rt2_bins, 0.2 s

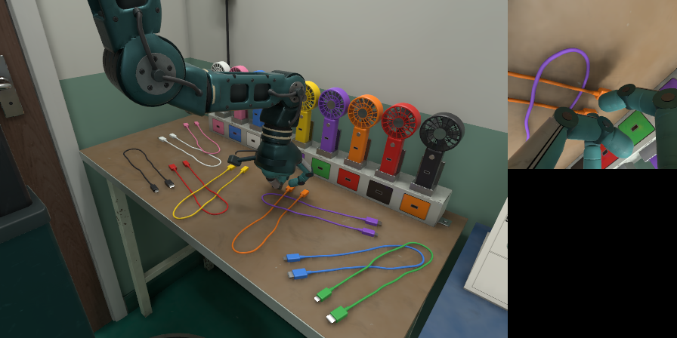R 401 -53 27, 43 8 -90, 88 17 43, 25, tips 0 30 106, 14 8 136, -14 8 136. Base. Camera -111 -419 439, 64 58 -50, 68 -73 1

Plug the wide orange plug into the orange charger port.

0 131 129 118 128 128 128 213 128 128 128 128 128 128 128 128 128 128 128 128
